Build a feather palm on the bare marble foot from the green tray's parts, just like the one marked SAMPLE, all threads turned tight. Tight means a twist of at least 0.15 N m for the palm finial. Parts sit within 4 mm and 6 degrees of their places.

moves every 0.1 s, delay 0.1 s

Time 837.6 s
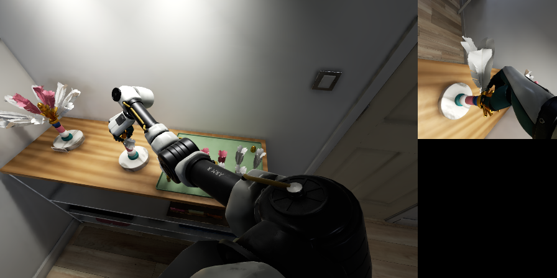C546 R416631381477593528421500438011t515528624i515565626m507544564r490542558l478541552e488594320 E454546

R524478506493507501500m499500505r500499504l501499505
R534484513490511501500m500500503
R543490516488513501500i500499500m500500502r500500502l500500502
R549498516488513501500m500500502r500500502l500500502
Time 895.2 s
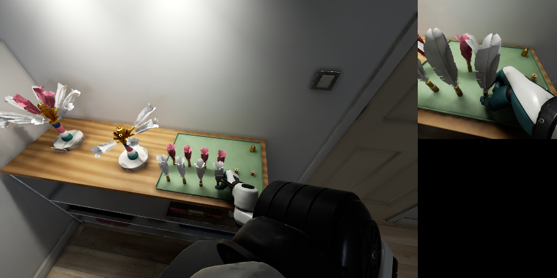C546 R516677351447583517531500595005t515533624i515562625m506543574r490540566l478539559e587615264 E454546

Rt500504500i501495500
Rt500499500i501495500
R499499500i500495500
Rt500505499i500497499
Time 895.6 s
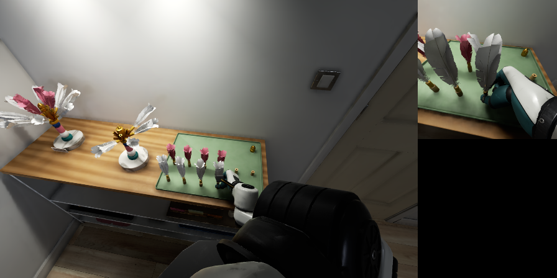C546 R516676351447583517531500595002t515533625i516558626m506543574r490540566l478539559e587615264 E454546

Rt501512497i501494498m500500498r500500498l500500498
Rt501516495i501491496m500500497r500500497l501500497
Ri502490496
R499496500t501513496i502489496m500500497r500500497l501501497
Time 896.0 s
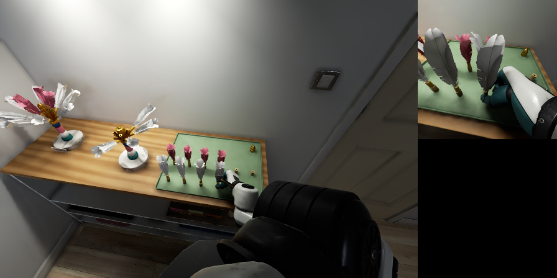C546 R516677351447583517531500595000t516536624i516557625m506544572r490540564l479539557e587615264 E454546

R499493500m500500497r500500497
R499489500m500500497l500500498
R499484500t500510497i501490497m500500497r500500497l500500498
R498479501500499498500t500506498i501494498m500500497l500500498
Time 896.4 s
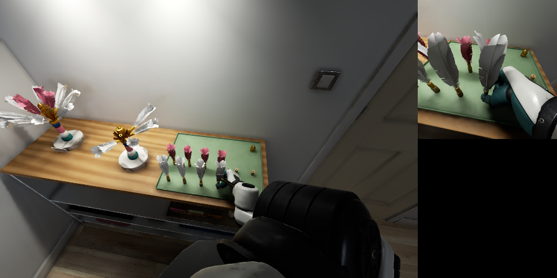C546 R516674351447583517531500595000t516537624i516557625m506544569r490540561l479540555e590612266 E454546

R496474504500499495500t500505499i501495498m500500497r500501498l500501498
R493470507501498491500l500501499
R490468510501496488500l500501500
R488467514501495485500l500500501
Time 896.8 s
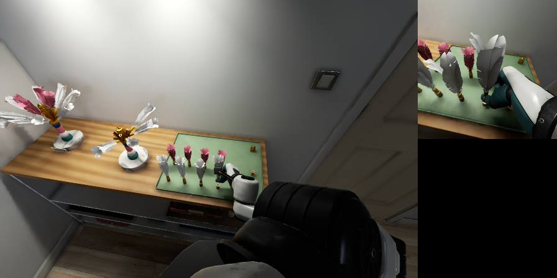C546 R515663353454587517528497596000t515536625i516557625m506544566r491541558l479541553e592609274 E454546

R487467516500494483500
R485467517500493482500
R483467517500493482500
R482468517500493483500
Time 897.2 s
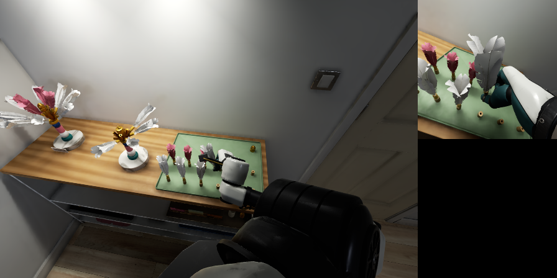C546 R511650359475596514518491598000t515536625i516557625m506544566r491541558l478541554e582616284 E454546

R481469516500492483500m500500501r499501501
R483471515499492484500
R485475512499494486500
R488481509499495490500
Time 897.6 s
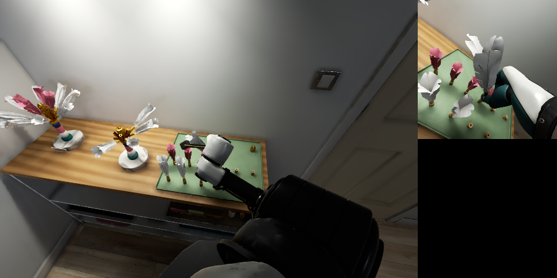C546 R505638366496599511505489599000t515536625i516557625m506544567r490542559l478541554e561626291 E454546

R492487505500497493500
R497493502500498496500
hold
hold
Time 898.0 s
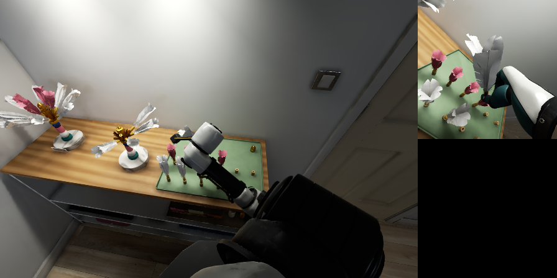C546 R503634368504599510500490599000t515536625i516557625m506544567r490542559l478541554e554628293 E454546

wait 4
R499498499
hold
hold
hold
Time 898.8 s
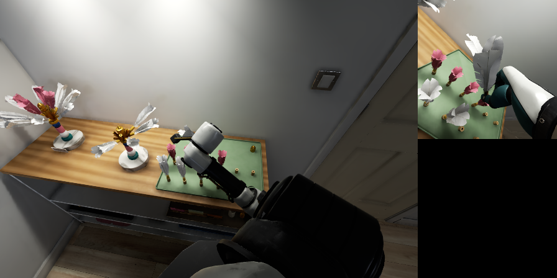C546 R503633368504599510500490599000t515536625i516557625m506544567r490542559l478541554e553628293 E454546

B503502500
Rt502506499i500495499 B511507500
B521515500
B531522501
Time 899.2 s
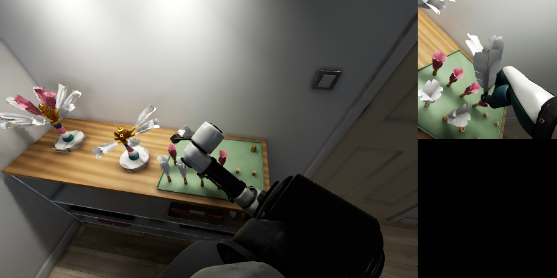C546 R502633368503599511500489599000t516537625i516558626m506544567r490542559l478541554e550628293 E454546

B539527501
B543530501
B543530501
B539527501
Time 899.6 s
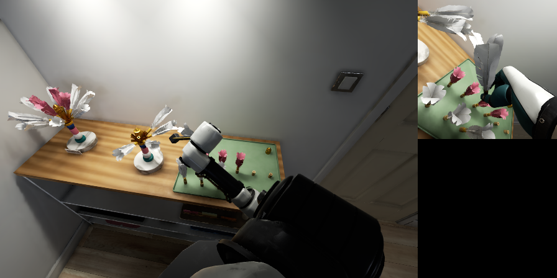C546 R503633368504599510500490599000t516537625i516558626m506544567r490542559l478541554e554628292 E454546

Rt500505498i501494498 B532522501
B521514500
B510507500
hold
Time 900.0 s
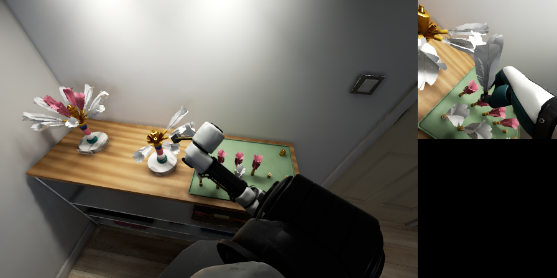C546 R504633368505599510500490599000t516536625i516557625m506544567r490542559l478541554e558627292 E454546

hold
hold
hold
hold
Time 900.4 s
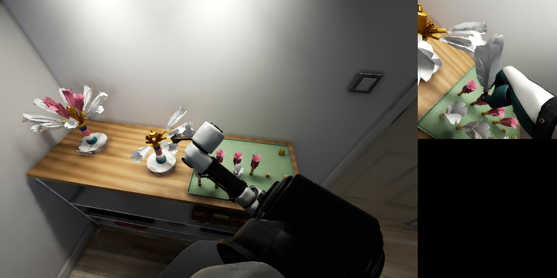C546 R503633368504599510500490599000t516536625i516557625m506544567r490542559l478541554e553628293 E454546

hold
hold
hold
hold
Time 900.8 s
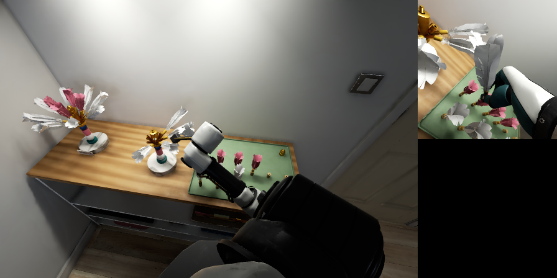C546 R503633368504599510500490599000t516536625i516557625m506544567r490542559l478541554e554628293 E454546

Rt499506498
R497497499500499500500
R493494498500497499500
R487490497499495498500
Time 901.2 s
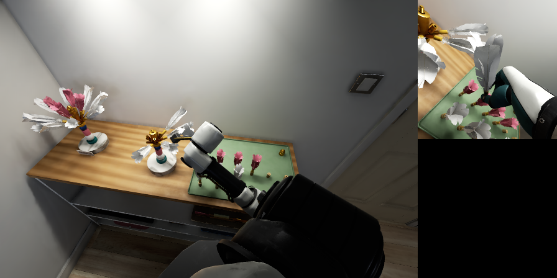C546 R502633368504599510498490599000t515536624i516557625m506544567r490542559l478541554e552628293 E454546

R479484497498491496500
R471480498498488494500
R465477500498486493500
R461476502497484493500
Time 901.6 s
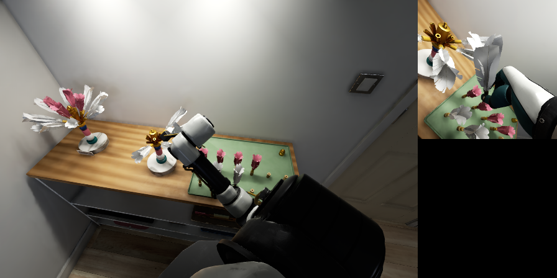C546 R492625367510599509482493598000t515536624i516557625m506544567r490542559l478541554e532630294 E454546

R458477505497483493500
R457481507496483492500
R456486509496484492500
R454490508496484492500
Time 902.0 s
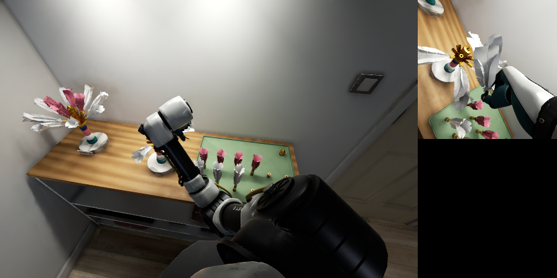C546 R475618370519598506459502591000t515536624i516557625m506544567r490542559l478541554e508624299 E454546

R452495506497484492500
R451500504497484492500
R450505502496484492500i501494498
R451511501496484492500t501507498i501492497
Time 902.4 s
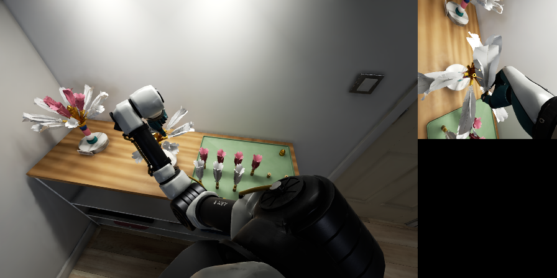C546 R455618373530595506440514579000t515536624i516557625m506544567r490542559l478541554e490615299 E454546

R452517500497485492500t501508498m500500499r500500499l501500499
R456522500497486493500t501509497i502491497m500501498r500501498l500501498
R461524500498487494500t501511497i502490497m500500497r500501497
R470523500498489496500t501512496i502489496m500501497
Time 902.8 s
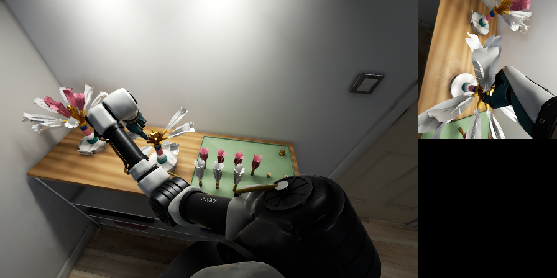C546 R437627374539592509427525564000t515537624i517557625m506545565r490543558l478542552e480607299 E454546

R481517500499492497500l500500499
R489511499500495499500
R495504499t501509497i501490497
Rt501506498i501494498
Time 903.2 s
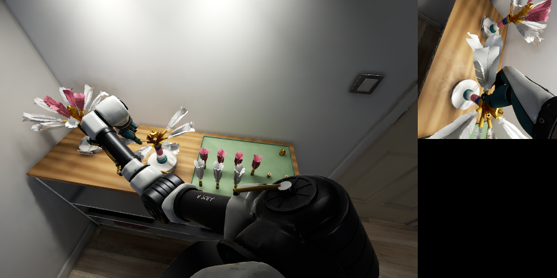C546 R431633374541590511423528557000t515537624i516556625m506545563r490543556l478542551e478605299 E454546

Rt501504499i501495499m500499501r500500501l501500501
Ri501495498m500499502
Rm500499503r500499502l501499502
hold
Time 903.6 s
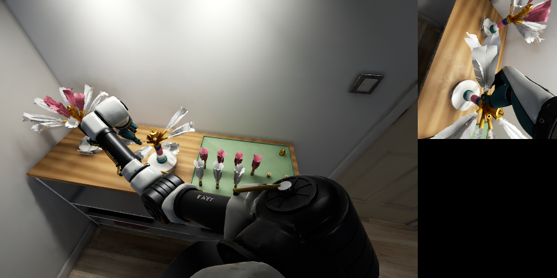C546 R431632374541591511423528557000t515536625i517557625m506544565r490542558l478541552e478605299 E454546

hold
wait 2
R501498498
R502498498
hold
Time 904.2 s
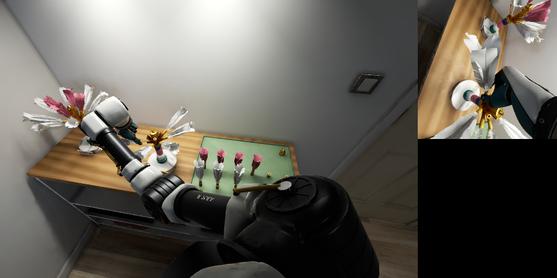C546 R431632374541591511423528557000t515536625i517557625m506544566r490542559l478541553e479605299 E454546

hold
R500498498
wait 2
R501499499
R501500499499499499500
R502501500
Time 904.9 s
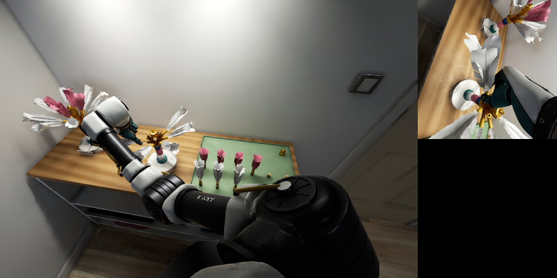C546 R431633374541591511423528557000t515536625i517557625m506544566r490542559l478541553e479605299 E454546

R502500500
R502500500
R502500500
R502500501
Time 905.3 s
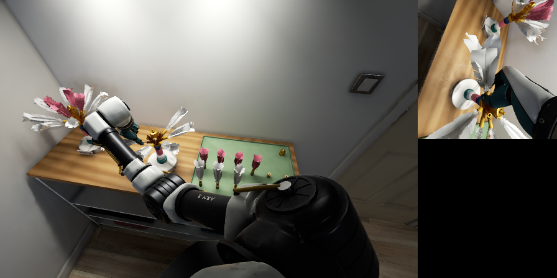C546 R432633375541590511423529556000t515536625i517557625m506544566r490542559l478541553e479605300 E454546

R502500501
R503501501
R504502502t500507498i500494499
R505502502t501509497i501493498
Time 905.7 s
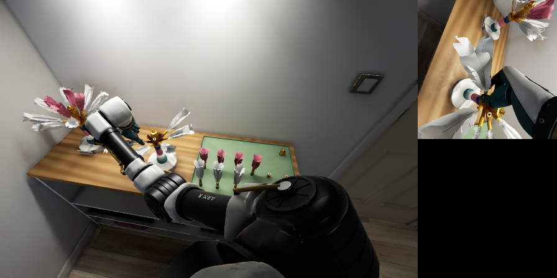C546 R433634375541590511423529556000t515536625i517557625m506544566r490542559l478541553e480606301 E454546

R504501502t500505498i500497499
R503501501t500503499i500498499
R502501501t499498501i499502501m500500506r500499505l500499505
R503501501t499500501i500500501m500499508r500499507l500499506
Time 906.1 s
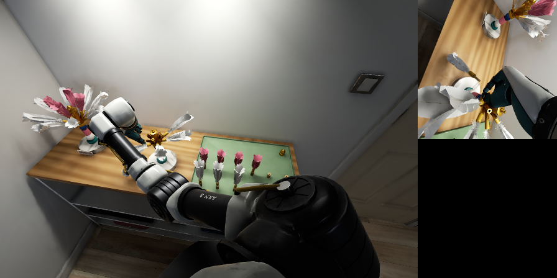C546 R435636377541590511423529556000t516541623i517553624m506544566r490542559l478540553e481606301 E454546

R503501501t499501501i500499501m500500507
Rt500503501i500497501
Rt500501500i500499500
Rt501506498i501493498m500500499l501500500
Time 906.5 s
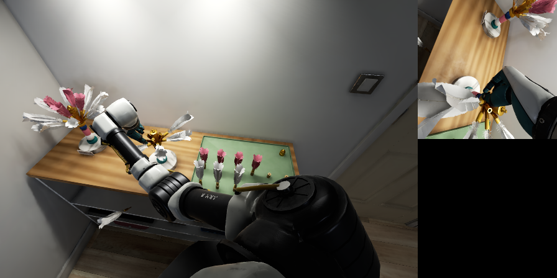C546 R435637378541590511423529556000t515540625i516554626m506544574r490541565l478539559e482607301 E454546

Rt501511496i502488496m500500497r500500497l501500497
Rt501513496i502487496
Rt501505499i501496499m500500497r500500497
Rt501504499m500500497r500500497l500500498
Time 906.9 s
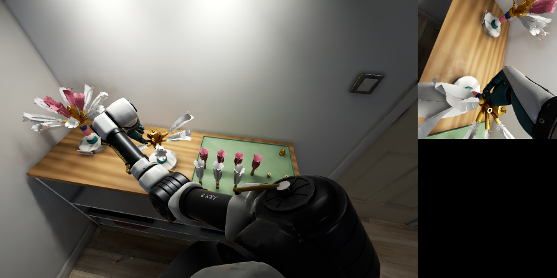C546 R435637378541590511423529556000t515541625i517551626m507544571r490541563l479540556e482607301 E454546

Rm500500497l500501498
Rt500504498i500498499r500501499l500500499
Rm500500501r500500501l500500501
Rt500503499i500501500m500500503r500500503l500499502
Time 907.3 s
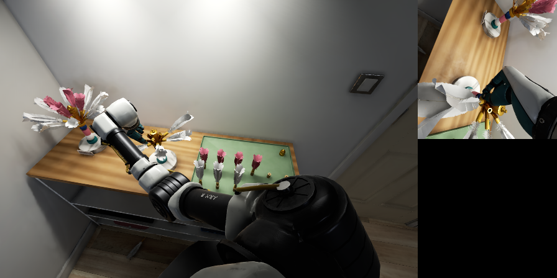C546 R435637378541590511423529556000t515540625i517550625m507544568r490541561l479540555e482607301 E454546

Ri500501500m500500504l500499503
Rr500500503
Rm500500502
Rt500504499i500502500l501500501
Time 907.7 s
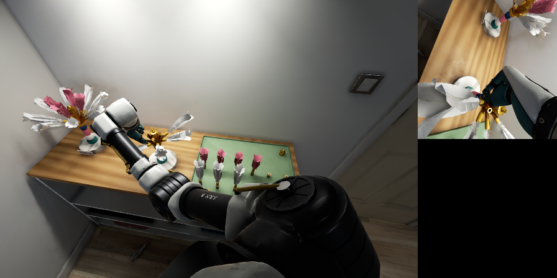C546 R435637378541590511423529556000t514539625i517550625m507544572r490541564l478539558e482607301 E454546

Rm500500501r500500501
Rt500503499m500500501
Rl500500501
hold
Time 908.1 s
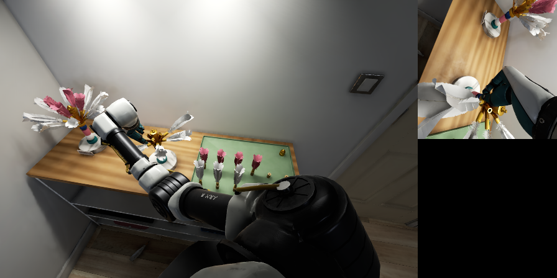C546 R435637378541590511423529556000t514539625i517550625m506544574r490541565l479539559e482607301 E454546

Rt500504499
hold
hold
hold
Rt500503499
hold
hold
hold
hold
Rt500504499
hold
hold
hold
hold
Rt500503499
hold
hold
hold
hold
Rt500504499
hold
hold
hold
hold
hold
hold
Rt500503499
hold
hold
hold
Rl500500499
hold
hold
hold
hold
hold
hold
hold
hold
hold
hold
hold
hold
hold
hold
hold
hold
hold
hold
hold
hold
hold
hold
hold
hold
hold
hold
hold
hold
hold
hold
hold
hold
hold
hold
hold
hold
hold
hold
hold
hold
hold
hold
hold
hold
hold
hold
hold
hold
hold
hold
hold
hold
hold
hold
hold
hold
hold
hold
hold
hold
hold
hold
hold
hold
hold
hold
hold
hold
Ri500502500
hold
hold
hold
hold
hold
hold
hold
hold
hold
hold
hold
hold
hold
hold
hold
hold
hold
hold
hold
hold
hold
hold
hold
hold
hold
hold
hold
hold
hold
hold
hold
hold
hold
hold
hold
hold
hold
hold
hold
hold
hold
hold
hold
hold
hold
hold
hold
hold
hold
hold
hold
hold
hold
hold
hold
hold
hold
hold
hold
hold
Rt500504499
hold
hold
hold
hold
hold
hold
Rt500503499
hold
hold
hold
hold
hold
Rm500500499
hold
hold
hold
Rr500500499
hold
hold
hold
hold
hold
hold
hold
hold
hold
hold
hold
hold
hold
hold
hold
hold
hold
hold
hold
hold
hold
hold
hold
hold
hold
hold
hold
hold
hold
hold
hold
hold
hold
hold
hold
hold
hold
hold
hold
hold
hold
Ri500501500
hold
hold
Ri500502500
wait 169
Ri500503500
hold
hold
Ri500502500
hold
hold
hold
hold
hold
hold
hold
hold
hold
hold
hold
hold
hold
hold
Ri500501500
hold
hold
Ri500502500
hold
hold
hold
hold
hold
hold
hold
hold
hold
hold
hold
hold
hold
hold
hold
hold
hold
hold
hold
R499495498
R497492498t501500499i500505501m500500501r500500501
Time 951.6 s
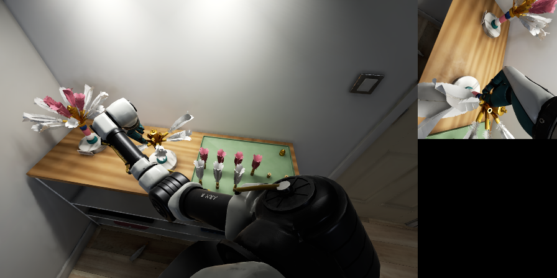C546 R435637378541590511423529556000t514539625i518550625m507544573r490541565l478539558e482607301 E454546

R495486497t500493500i499512502l500500501
R495481495500500501500t500489500i498516501
R500476492500499504500t500490500i497516501m500500501r500500501
R506474489500498507500i498509499
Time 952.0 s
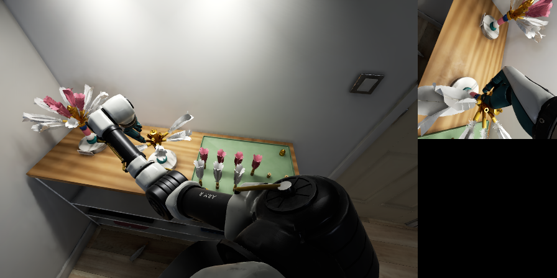C546 R434631376540591511422528556005t514531625i517560627m506544574r490540566l478539559e480605301 E454546

R516473485500497510500i499503499
R524474480500496512500
R531477473500495514500t500501500
R535480469500495515500
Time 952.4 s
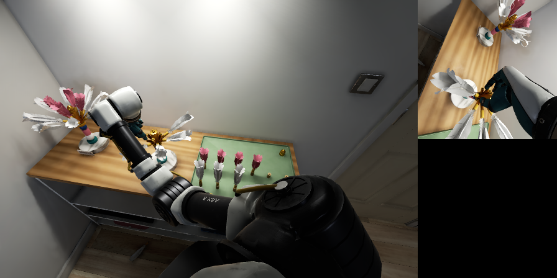C546 R440621370525596513416515552012t515528624i516565626m507544574r490540566l478539559e488614298 E454546

R538485464499494514500
R537491461498494513500
R534499459497494512500
R530508458496493510500
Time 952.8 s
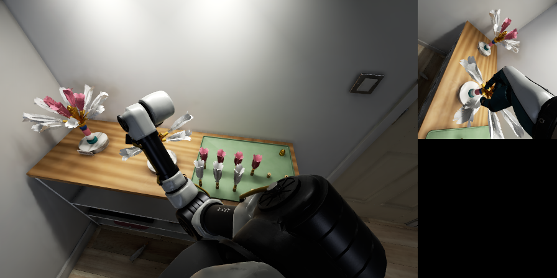C546 R454616356504599513411497545011t515529624i516565626m507544574r490540566l478539559e505626293 E454546

R524519459494493508500
R517528462493493507500
R512536467494494507500
R511541472495496506500
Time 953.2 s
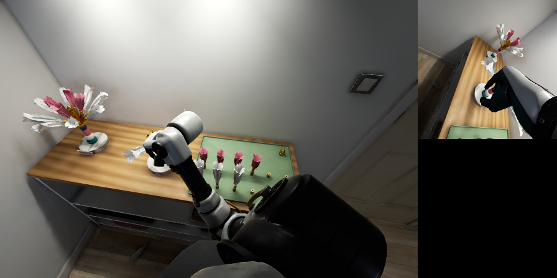C546 R463625340491599506407490536011t515529624i516565626m507544574r490540566l478539559e529634283 E454546

R515544478497500505500
R520545483498503505500
R528542487500506504500
R534538489502509504500
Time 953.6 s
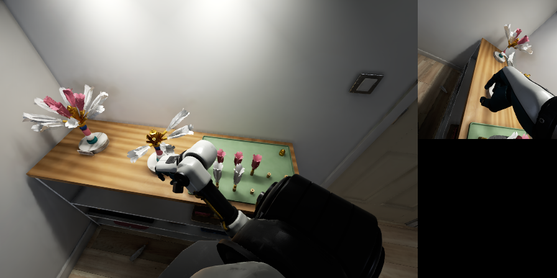C546 R470644331484599502409484538011t515529624i516565626m507544574r490540566l478539559e553633269 E454546

R539533490504511503500
R542528490504512503500
R540522490504511503500
R536518491504510502500
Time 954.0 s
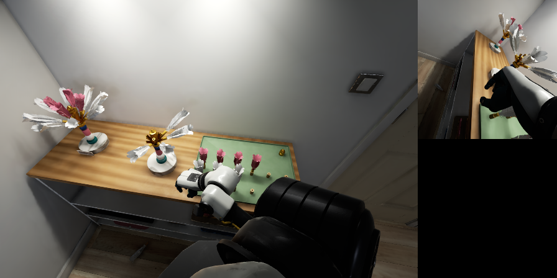C546 R487657328480598509417478551011t515529624i516565626m507544574r490540566l478539559e577622257 E454546

R526512493503507501500
R516507495502504501500
R507503498
R501501499501501500500
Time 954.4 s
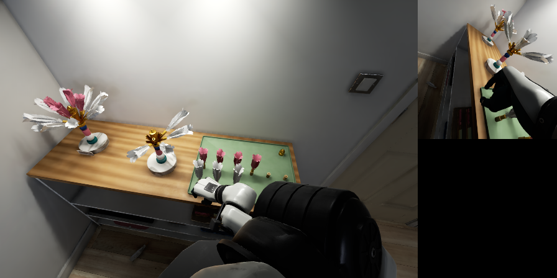C546 R497662325479597515422474557011t515529624i516565626m507544574r490540566l478539559e586615253 E454546

hold
hold
hold
hold
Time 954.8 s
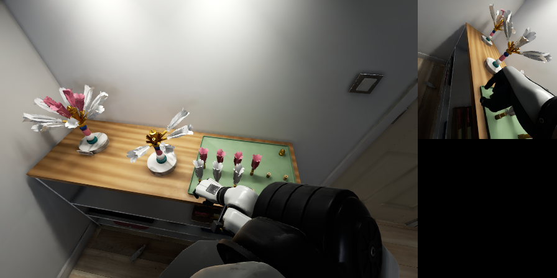C546 R497662325479596516422474557011t515529624i516565626m507544574r490540566l478539559e585615252 E454546

R498500501
R497500502
hold
hold
hold
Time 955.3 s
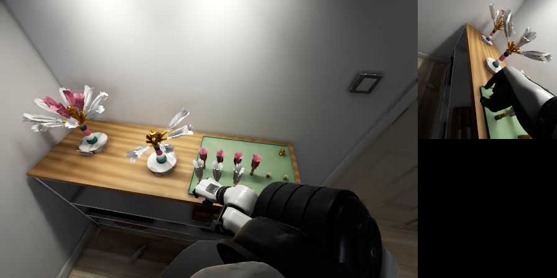C546 R497662326479596516422474557011t515529624i516565626m507544574r490540566l478539559e585615252 E454546

E504501
E522506
E550514
E584524
E615533
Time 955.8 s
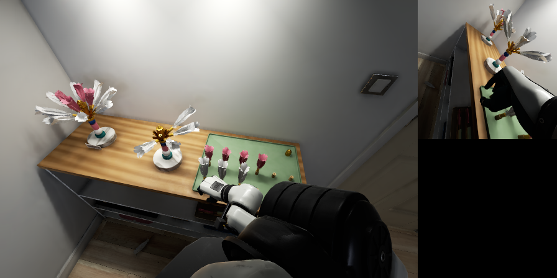C548 R508662326481596518429474566011t515529624i516565626m507544574r490540566l478539559e587615243 E461548

E639539
E652542
E652542
E641540
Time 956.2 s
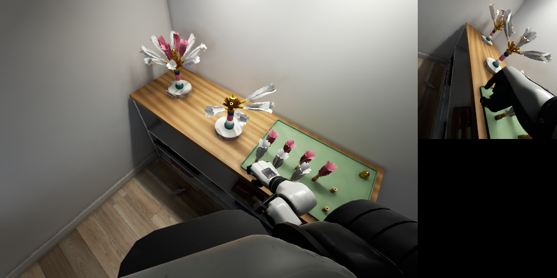C558 R567658307496596526485474595011t515529624i516565626m507544574r490540566l478539559e578611193 E499558

E620534
E590525
E554515
hold
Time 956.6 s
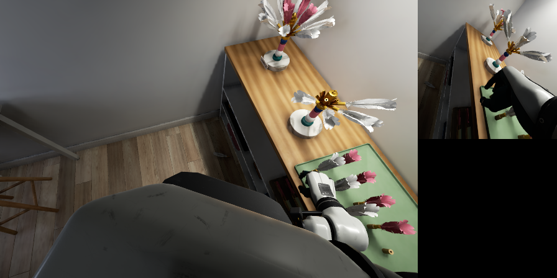C565 R591656278507596525524474593011t515529624i516565626m507544574r490540566l478539559e555609169 E523565

hold
hold
hold
hold
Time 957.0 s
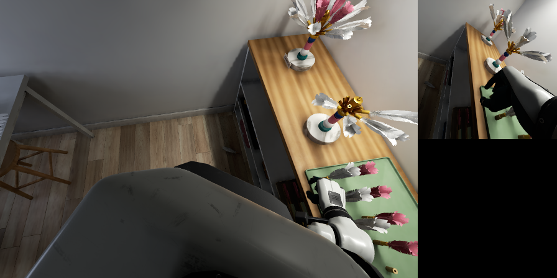C566 R594656273508596525530474592011t515529624i516565626m507544574r490540566l478539559e552609166 E526566

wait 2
B503503500
B508507501
B514513502
B520519503
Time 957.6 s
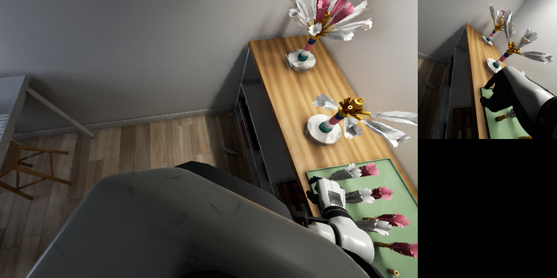C566 R593656274508596525530473592011t515529624i516565626m507544574r490540566l478539559e551610169 E526566

R498499504499500500500 B525524503
B530529503
B535533504
B540537505
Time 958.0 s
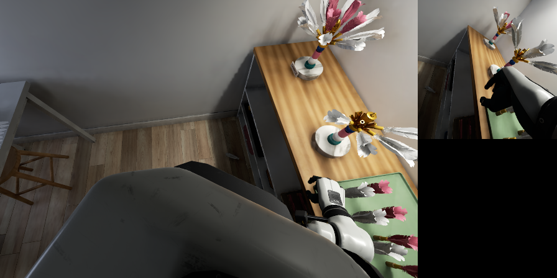C566 R593656274508597525530474592011t515529624i516565626m507544574r490540566l478539559e551610168 E526566

B543540505
B546544505
B548546506
R499499502 B551548507
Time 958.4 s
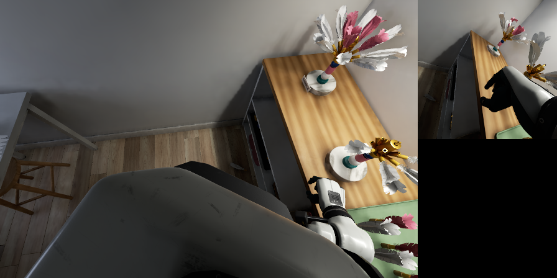C566 R593656273508597525530474592011t515529624i516565626m507544574r490540566l478539559e552610164 E526566

B553550507
B554551506
B553550506
B552549506
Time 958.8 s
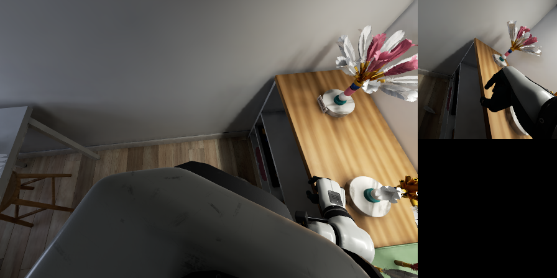C566 R594656273508597524530474592011t515529624i516565626m507544574r490540566l478539559e552610166 E526566

B551548506
B550547506
B547545506
B544542506
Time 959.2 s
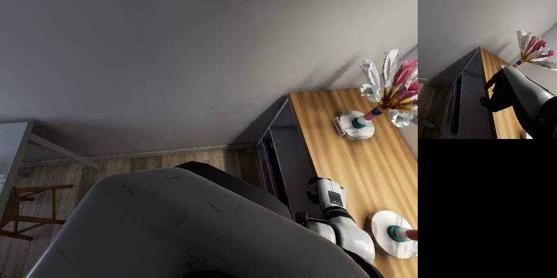C566 R594656273508597524530474592011t515529624i516565626m507544574r490540566l478539559e552609166 E526566

B541539505
B537534504
B532530504
B526525503
